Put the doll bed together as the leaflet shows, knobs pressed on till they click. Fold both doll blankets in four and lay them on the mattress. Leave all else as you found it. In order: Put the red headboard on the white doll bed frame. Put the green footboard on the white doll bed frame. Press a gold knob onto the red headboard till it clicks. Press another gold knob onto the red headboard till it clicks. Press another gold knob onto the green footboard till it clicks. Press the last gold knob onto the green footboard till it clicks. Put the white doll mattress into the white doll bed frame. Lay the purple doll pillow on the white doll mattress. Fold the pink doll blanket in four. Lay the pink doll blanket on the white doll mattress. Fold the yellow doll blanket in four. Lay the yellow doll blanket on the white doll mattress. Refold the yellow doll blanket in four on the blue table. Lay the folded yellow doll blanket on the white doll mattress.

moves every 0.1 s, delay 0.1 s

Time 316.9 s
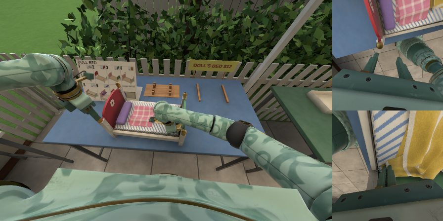C555 R515648317530595508486496599002e565590285 L426601310500600500584500446050e371534263 E504554

R500482503
R500476503
R500477502
R500485502
R500494501
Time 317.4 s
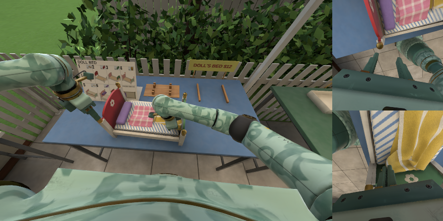C555 R515638318530595509486495599002e567585288 L426601309500600500584500446050e371534263 E504554

hold
hold
hold
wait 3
R502484503499500503500
R504468507498500505500
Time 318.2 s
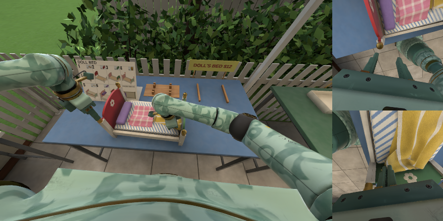C555 R515638318530595508486496599002e566584288 L426601309500600500584500446050e371534263 E504554

R506461508497500506500
R506462508497501505500
R505462508497500505500
R505462508498500506500
R506460508498502506500
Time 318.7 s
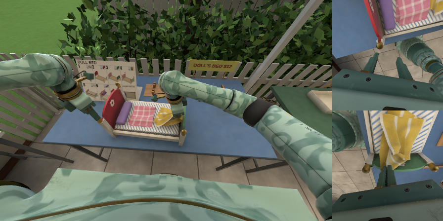C555 R518619322520598504486498599002e574572295 L426601309500600500584500446050e371534263 E504554

R506457508498503505500
R506453508499505505500
R506450509500508505500
R507449509499509505500
R507449508499508505500
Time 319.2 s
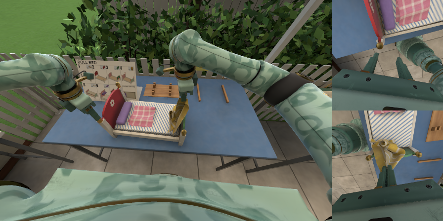C555 R521591328509600502496499600002e581554300 L426601309500600500584500446050e371534263 E504554

R507449508500508505500e508465501
R508449508501508504500e507466499
R509449507502507503500e507465497
R509448506505505503500e509459494
R510447505510503501500e510456490
